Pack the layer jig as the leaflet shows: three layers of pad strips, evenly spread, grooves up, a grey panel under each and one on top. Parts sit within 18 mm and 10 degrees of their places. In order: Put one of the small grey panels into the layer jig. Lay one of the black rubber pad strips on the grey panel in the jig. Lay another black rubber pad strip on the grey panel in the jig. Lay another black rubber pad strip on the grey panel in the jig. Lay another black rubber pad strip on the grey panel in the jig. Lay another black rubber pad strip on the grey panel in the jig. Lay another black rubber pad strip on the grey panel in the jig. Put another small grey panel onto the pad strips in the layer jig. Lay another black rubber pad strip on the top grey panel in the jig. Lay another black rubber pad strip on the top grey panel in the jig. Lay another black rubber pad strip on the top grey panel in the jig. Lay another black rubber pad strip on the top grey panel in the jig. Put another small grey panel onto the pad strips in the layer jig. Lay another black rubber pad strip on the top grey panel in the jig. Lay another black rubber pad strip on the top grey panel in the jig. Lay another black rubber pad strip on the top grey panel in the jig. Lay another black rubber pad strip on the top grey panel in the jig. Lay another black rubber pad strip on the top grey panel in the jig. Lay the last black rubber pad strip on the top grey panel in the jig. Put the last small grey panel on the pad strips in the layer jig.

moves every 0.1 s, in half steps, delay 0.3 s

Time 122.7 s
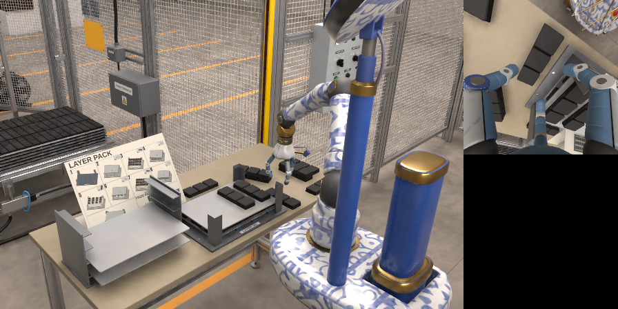C525 R554721665500600499427499432078t500453647i541523647m459523647e589611608

R500516500
R500504500
hold
hold
R496518498t500497500i502501500m497502500
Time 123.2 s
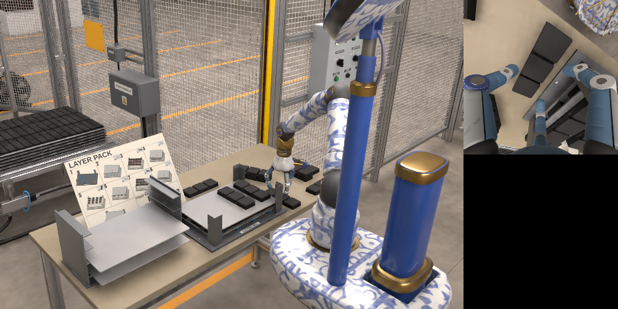C525 R554731666500600500427500432078t500453647i541523647m459523647e589618613

R493536498t500493500i506504500m494504500
R496544498
R499542498
R499536498
R500526500
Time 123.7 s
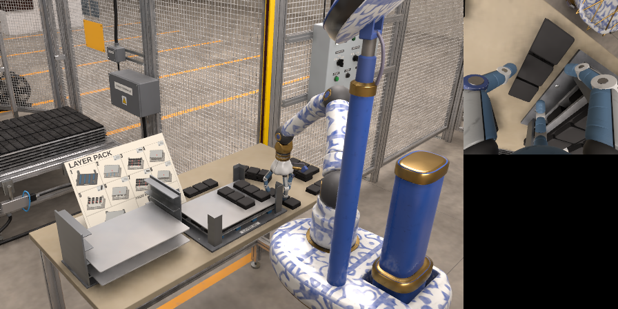C525 R553736665500600500427500432086t500448647i544526647m456525647e588620614

R501512502
hold
hold
Rt500502500i498498500m503499500
Rt500508500i493496500m507496500
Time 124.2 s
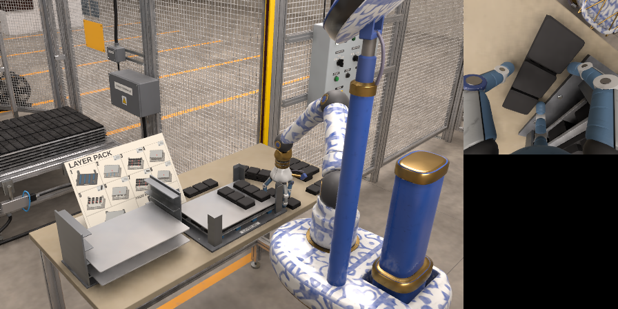C525 R553744665500600500427500432092t500446647i547527647m454527647e587625617

Rt500511500i490494500m510494500
Rt500512500i490494500m510494500
Ri490494500m510494500
R499500498t500502499i498498499m502498499
Rt500508498i493495498m507495498
Rt500514497i488492497m512491497
R500496500t500515496i486490496m513490496
